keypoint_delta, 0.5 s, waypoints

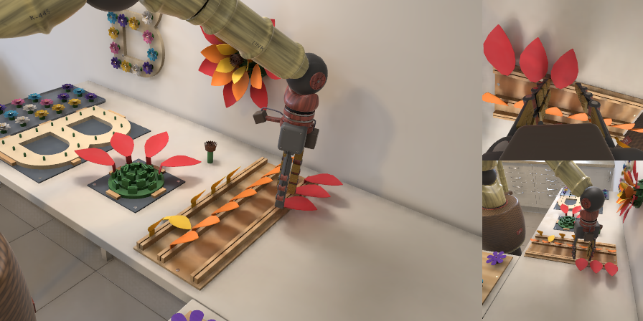R 131 587 861, -6 100 -2, -29 -4 -95, 57. Base. Camera 647, 3 51 86, 100 -6 0

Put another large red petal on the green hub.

R502511496495499482507500520 B500500500
